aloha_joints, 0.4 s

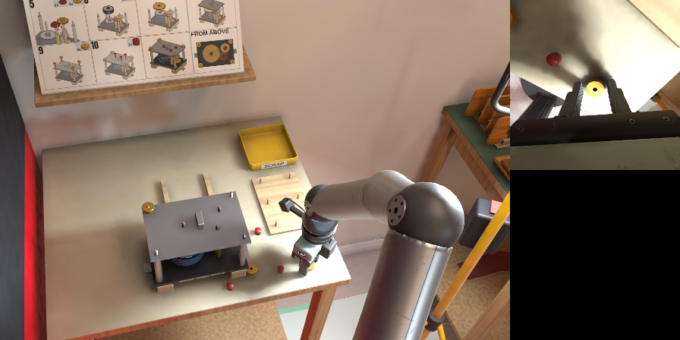R joints 60 37 30 113 -30 38 -31, 421 -279 15, 0 0 -100, 34 -94 0, 36. Torso joints 532. Base. Camera -40 268 1100, 52 -41 -74, -56 -82 6
[1.050, 0.652, 0.522, 1.970, -0.519, 0.656, -0.537, 0.32, 0.532, 0.000, 0.000, 0.000]

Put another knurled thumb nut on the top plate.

[1.043, 0.649, 0.518, 1.971, -0.523, 0.657, -0.531, 0.00, 0.532, 0.000, 0.000, 0.000]
